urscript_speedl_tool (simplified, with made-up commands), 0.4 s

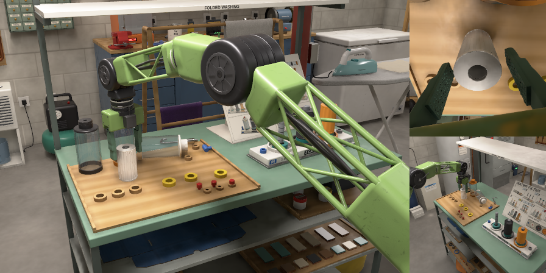R -233 503 1108, 0 100 0, 75 0 66, 74. Base. Camera 592, 0 38 93, 100 0 0

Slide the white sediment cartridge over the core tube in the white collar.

speedl(in_tool([0.000, -0.001, 0.007, 0.01, 0.01, 0.00]), a=5)
rq_move(74)
set_base([0.000, 0.000, 0.000])
